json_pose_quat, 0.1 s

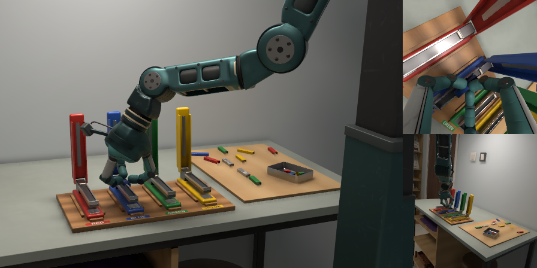R 378 357 59, 44 -2 -90, 45 -86 24, 9, tips 0 -15 136, 6 3 135, -14 8 136. Base. Camera -759 659 473, 89 -38 -25, -39 -92 3
{"arm": {"position": [0.378, 0.357, 0.059], "rotation": [0.069, 0.941, 0.253, 0.214], "gripper": 0.009, "thumb": [0.000, -0.015, 0.136], "index": [0.006, 0.003, 0.135], "middle": [-0.014, 0.008, 0.136]}, "base": [0.000, 0.000, 0.000]}

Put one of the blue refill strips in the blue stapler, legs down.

{"arm": {"position": [0.378, 0.357, 0.058], "gripper": 0.007, "thumb": [0.000, -0.014, 0.135], "index": [0.005, 0.004, 0.135], "middle": [-0.012, 0.007, 0.135]}}
